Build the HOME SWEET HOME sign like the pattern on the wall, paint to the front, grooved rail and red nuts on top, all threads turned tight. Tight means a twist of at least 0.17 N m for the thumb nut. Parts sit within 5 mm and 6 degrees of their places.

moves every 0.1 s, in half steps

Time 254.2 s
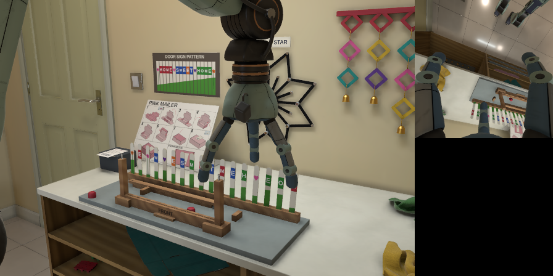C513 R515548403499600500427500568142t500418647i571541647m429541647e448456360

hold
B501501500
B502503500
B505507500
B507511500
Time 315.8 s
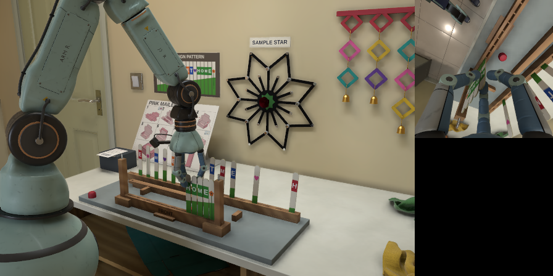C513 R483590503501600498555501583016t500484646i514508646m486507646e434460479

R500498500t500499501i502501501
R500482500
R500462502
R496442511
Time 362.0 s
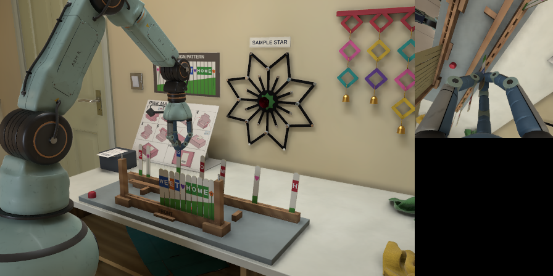C513 R472577551501600499557501582000t500492646i505504646m494504646e432466496

R455496405497500496500
R454504401495500497500i477484481m523485481
R458508408495502497500
R462510422495502497500
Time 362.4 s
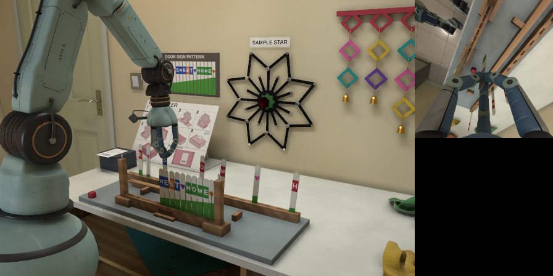C513 R463578530504600497558500582000t500492646i505504646m494504646e423458482

R470510441
R475510456498500498500
R484508472
R491506487
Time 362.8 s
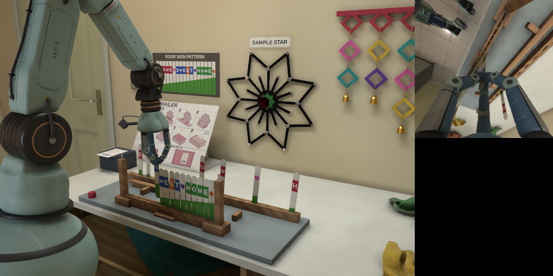C513 R458580522505600496558500582000t500492646i505504646m494504646e419455477

R497502496498500500500
hold
hold
hold
R500502498498498498500i478484481m522484481
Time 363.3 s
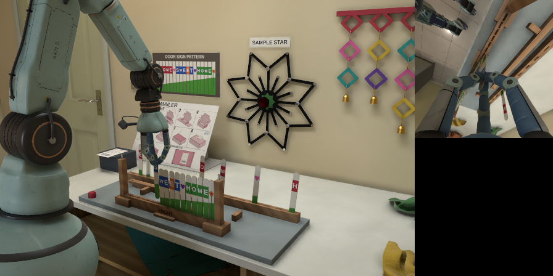C513 R458580522505600495558501582000t500492646i505504646m494504646e419455477

R497506496
R495510497496496499500
R498512498
R500512500
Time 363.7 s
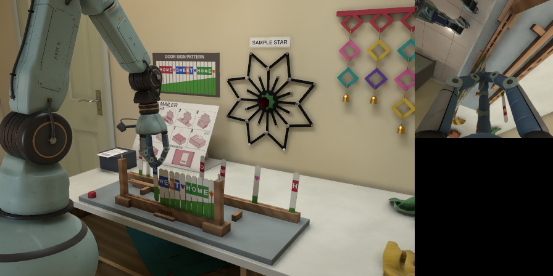C513 R458582521507600492556503583000t500491646i505503646m494503646e420456478

R500512500
R500510500
R500510500
R500510500
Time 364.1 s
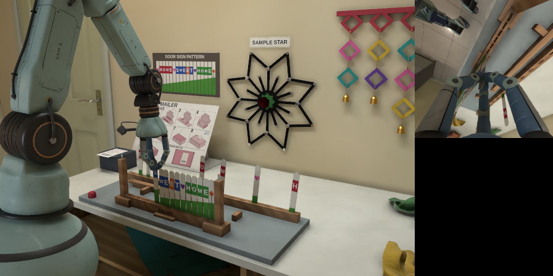C513 R458584521507600492556503583000t500491646i505503646m494503646e421456480

R500512498
R500512498502500498500
R498512498
R497510496502500500500
